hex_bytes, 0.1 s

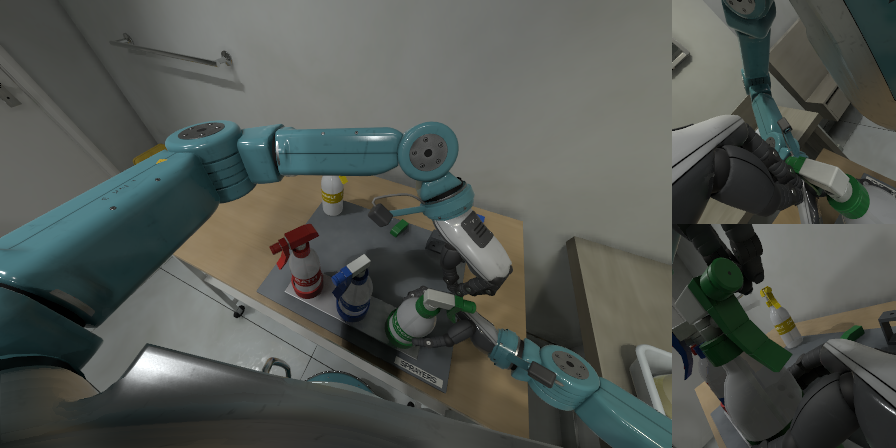R 155 467 130, -95 31 -2, -2 0 100, 61, tips 15 6 124, 21 81 125, 4 83 125. L 193 339 138, 11 99 -13, -68 17 71, 0, tips 14 -39 125, 21 -48 125, 4 -49 125. Base. Camera 1397, 0 78 62, 100 0 0

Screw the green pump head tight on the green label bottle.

8008008008008008008478008008008008008008008008008B87CC80C800800800FFA8008008007FF7F27FF800800800800800800
